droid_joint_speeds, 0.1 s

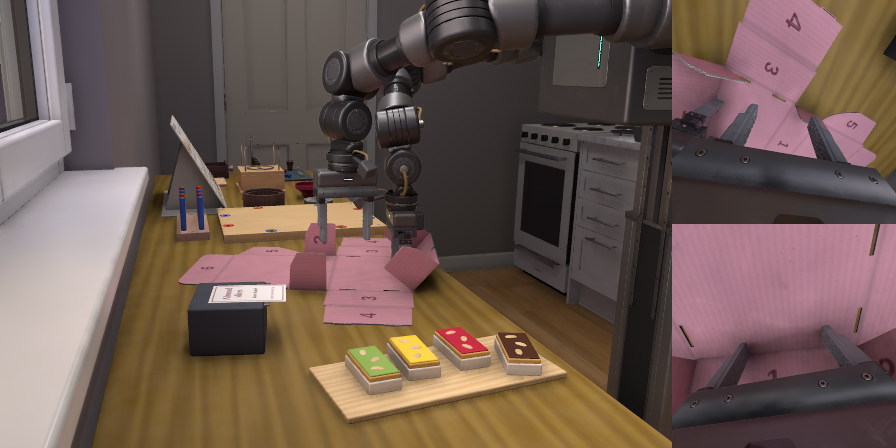R joints 78 2 -116 84 -63 -9 -4, 467 -40 815, 0 0 -100, -6 -100 0, 100. L joints 89 2 -114 63 -68 10 69, 599 80 915, 0 0 -100, 99 11 0, 70. Torso joints 815. Camera 741 1196 1206, -11 -97 -23, -99 11 0

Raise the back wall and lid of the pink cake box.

[-0.01, -0.05, -0.03, -0.23, 0.01, 0.10, -0.13, 0.09, -0.06, -0.19, -0.09, -0.56, 0.00, 0.19, -0.12, 0.36, -0.001]
